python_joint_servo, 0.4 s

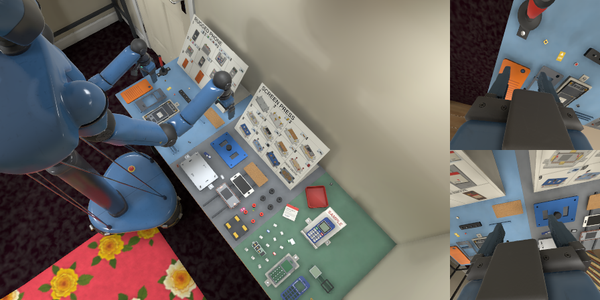R joints 0 26 94 0 -117 0, 604 -215 178, 4 0 -100, 0 -100 0, 94. L joints 3 0 110 0 -109 13, 453 231 71, 0 0 -100, 26 -97 0, 60. Torso joints 748. Base. Camera 147 -804 1407, 25 32 -92, 79 -61 0
right.servo_j([-0.001, 0.457, 1.648, 0.000, -2.043, 0.001])
right.gripper.move(0.094)
left.servo_j([0.047, -0.005, 1.924, 0.004, -1.896, 0.219])
left.gripper.move(0.060)
torso.move(0.748)
base.move(0.000, 0.000, 0.000)

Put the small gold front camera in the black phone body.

left.servo_j([0.000, 0.100, 1.765, 0.002, -1.846, 0.711])
left.gripper.move(0.014)
